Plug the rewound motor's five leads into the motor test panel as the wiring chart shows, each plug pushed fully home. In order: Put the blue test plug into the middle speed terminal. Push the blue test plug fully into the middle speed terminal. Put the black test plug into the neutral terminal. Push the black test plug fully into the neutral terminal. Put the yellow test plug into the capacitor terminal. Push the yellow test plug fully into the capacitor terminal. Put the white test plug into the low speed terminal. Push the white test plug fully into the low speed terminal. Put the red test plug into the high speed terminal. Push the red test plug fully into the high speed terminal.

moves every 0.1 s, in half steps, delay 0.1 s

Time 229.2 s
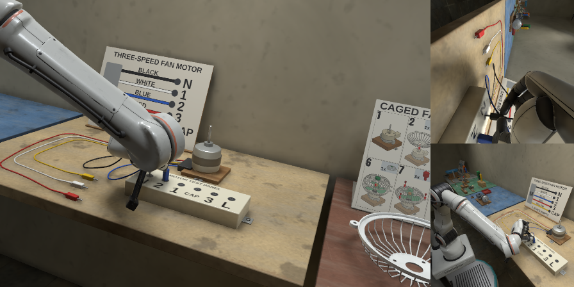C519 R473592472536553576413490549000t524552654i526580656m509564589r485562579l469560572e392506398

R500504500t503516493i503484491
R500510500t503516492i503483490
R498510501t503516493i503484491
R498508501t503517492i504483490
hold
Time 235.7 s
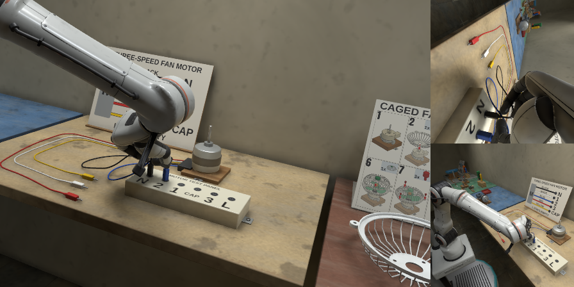C519 R473590470534571561413500549007t524547655i526588657m509562605r486559590l470555582e388504400

R480488469488486497500i499501500
R483492475481476495500i500497500r500499502l500501502
R484494478476472495500
R482494479474472496500r500499501
R481494482473470494500i500499499r500499501
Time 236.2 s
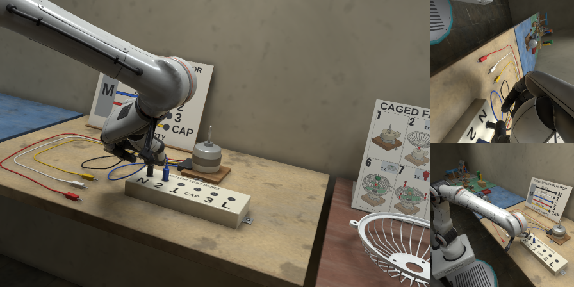C519 R468588462526579555405512529008t524545655i525588657m509561605r486558593l469555585e386504400

R480496483473470494500l501500500
R478496485474472496500
R478494485474472496500
R477494486473472494500
R477496486473472494500
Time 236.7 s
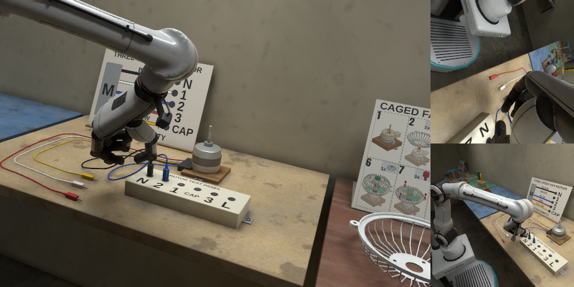C519 R462588457519589542402521498008t524545655i525588657m509561605r486557594l470555585e386504404

R475496487474472496500
R475498487474472496500
R475502487473472494500
R473506488473470494500
R475512491473472494500
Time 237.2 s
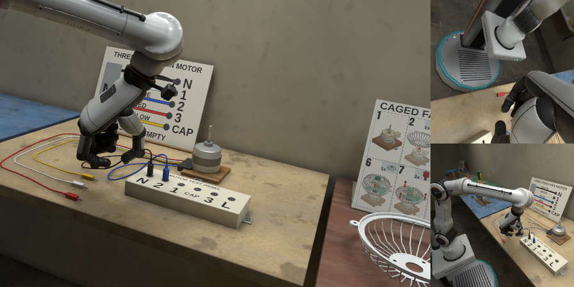C519 R455588452515595525409524466008t524546655i525588657m509561605r486557594l470555585e382503407

R478516494473472494500
R481522495474472496500
R484524498476472495500
R486526502475472493500
R487526501475472493500
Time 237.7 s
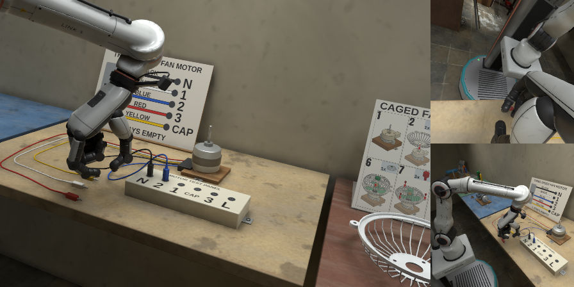C519 R450595450517598508423518439008t524546655i525588657m509561605r486557594l470555585e380503412

R488526503475472493500
R490528502475472493500
R493528503475472493500
R493528503475472493500
R497526508475472493500
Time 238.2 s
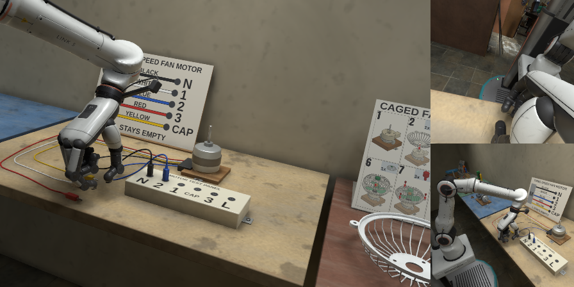C519 R449602450524597490444506417008t524545655i525588657m509561605r486557594l470555585e379505418

R500526511475472493500
R507520517478474494500
R510518524480476493500
R517512540489486496500
R522506556497496497500
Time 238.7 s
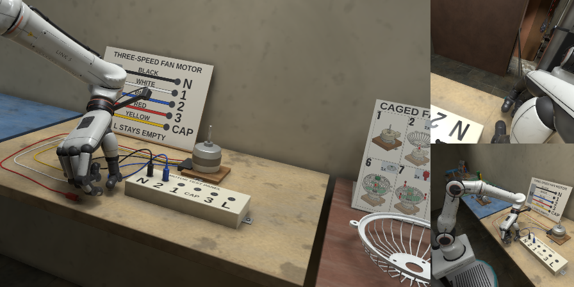C519 R451607456532592479464491407008t524546655i525588657m509561605r486557594l470555585e382509428

R520500563501498493500
R510496563504498489500
R479492553505498487500
R446494543505498487500
R429494533504496485500
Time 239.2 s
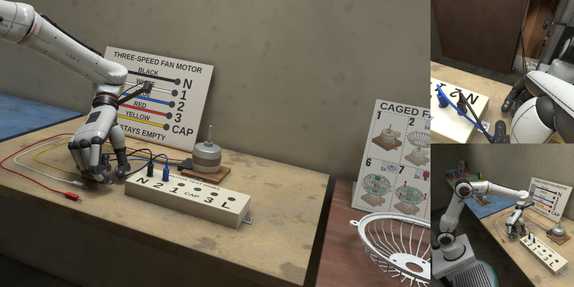C519 R449607472540589480464496407008t524546655i525588657m509561605r486557594l470555585e381513436

R427492527504496485500
R429494522503498488500
R435496517502498490500
R447496514503498492500
R459496511502500495500
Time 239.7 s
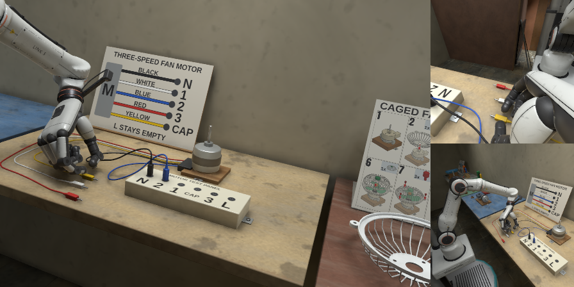C519 R432605478552584484467503406008t524546655i525588657m509561605r486557594l470555585e371509435

R478498505502500499500
hold
hold
hold
hold
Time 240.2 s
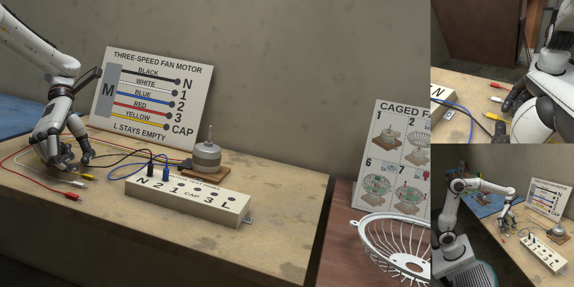C519 R429605479552584485467503406008t524546655i525588657m509561605r486557594l470555585e370509435

hold
R500498496
hold
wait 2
R513512490500502500500
R523522483500504500500
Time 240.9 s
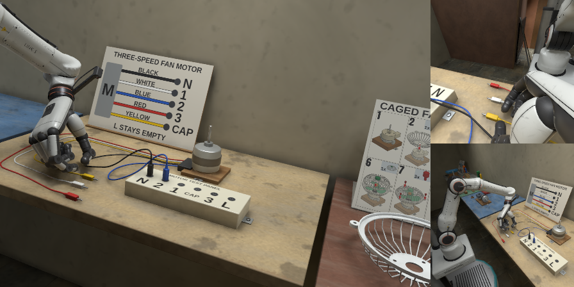C519 R430605478552584485467503406008t524545655i525588657m509561605r486557594l470555585e371509435

R518526486
R506522493
R501514497
R499504498
Ri500500501
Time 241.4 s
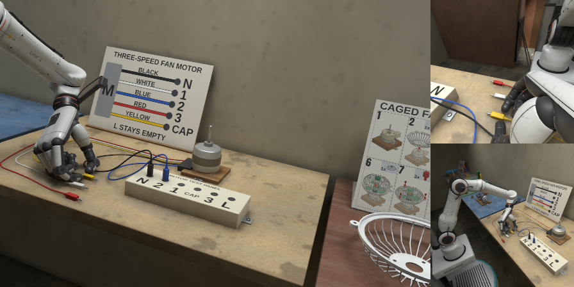C519 R433611476552584483465503406008t524546655i525588656m509561605r486557594l470555585e372510436

Rt500502499i500499500m500500499
Rt500505498i500496499m500500497r500500497l500500497
Rt501512495i501490496m500499495r500500496l501500496
Rt502517493i503485493m500500495r500500496
Rt502516493i503485493m500500495r500500496l501501496
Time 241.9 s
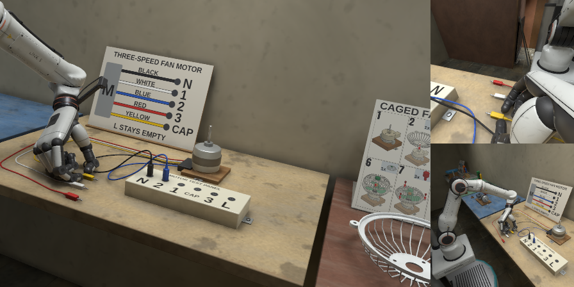C519 R433611476552584484465503406000t525553652i526582654m509561601r486557591l470556582e372510436

R500498500t501512495i502488495m500500495r500500496
R502486499502502499500t501514494i502486494m500500496r500501496l501501496
R501470497507504501500t501515493i502485493m500500496r500501496l500501497
R505454496513510505500t501512495i502487495m500500496r500501496l500501497
R509442496519516509500t501508497i502491497m500500496r500501496l500501497
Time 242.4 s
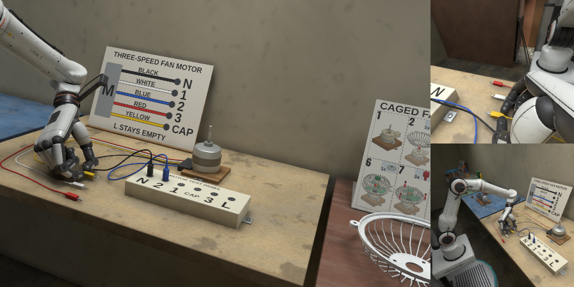C519 R433607476551585485463506407000t525554653i526582655m509561594r486558585l470557577e372508432

R517434493525520513500t501507497i501493497m500501496r500501496l500501497
R522430491530520513500t501509496i501491496l500501497
R527430491529522512500t502511495i502489494m500502498r499502498l500501498
R531432491527522512500t502513493i503487493m500502499l500501499
R542438491528522514500t502515492i503486492r499502499
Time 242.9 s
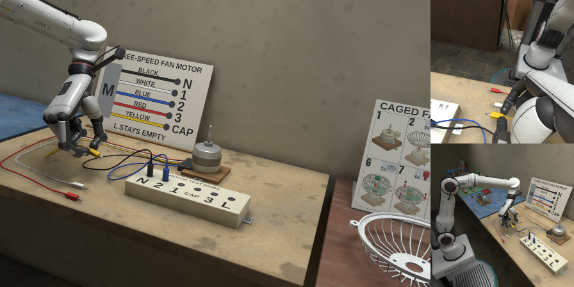C519 R438589476539592499444522420000t525554654i526582656m509563589r486559580l469559572e373504421

R551446491527520512500t502516492i503484491
R560456492529520512500
R565468494529522512500t502518491i502483490r500501499
R572474495529522512500
R572480495529520512500
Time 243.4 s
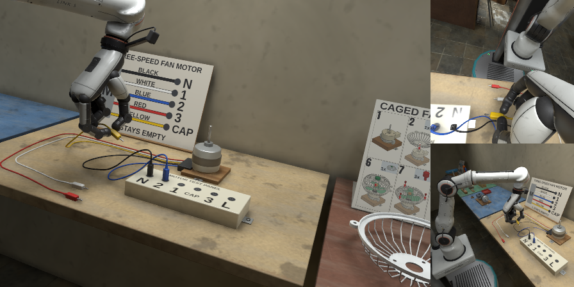C519 R452577475528594517426533441000t524554654i526582656m509564589r486561579l469559572e382506418

R572486495529520512500
R573490497529522512500
R573494497529520512500
R573496497529520512500
R575498498530522509500
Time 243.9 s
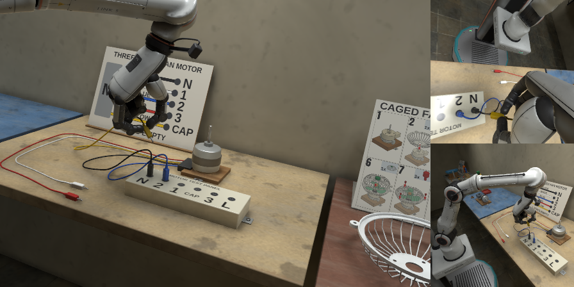C519 R472573476521591537412534467000t524554654i526582656m509564589r486561579l469559572e399513417

R574500499530522509500
R573502497531522511500
R573506497531520511500
R573512497531520511500
R570518496531522511500
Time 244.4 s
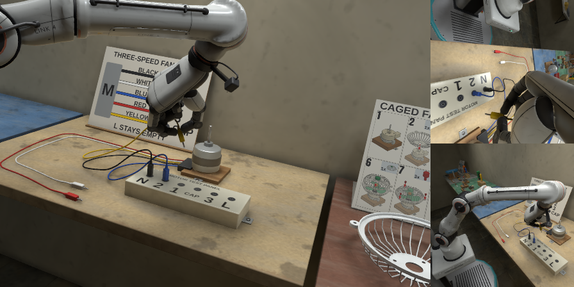C519 R492573477520581555404527494000t524554654i526582656m509564589r486561579l469559572e416526414

R564528497530522509500
R552536495528522510500
R533546490527520508500
R517552484527520506500
R502544469525520509500
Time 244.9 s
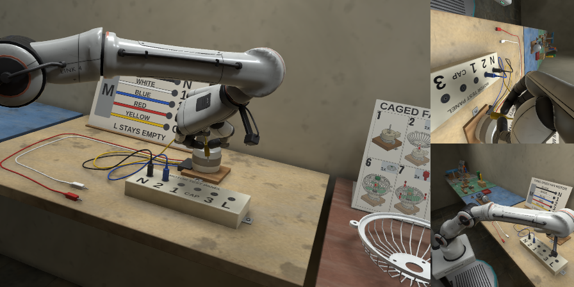C519 R507582476524568570403515518000t524554654i526582656m509564589r486561579l469559572e423531407

R490532452524520509500
R484514442524518509500
R479500441521514508500
R481500450513508505500
R484504463
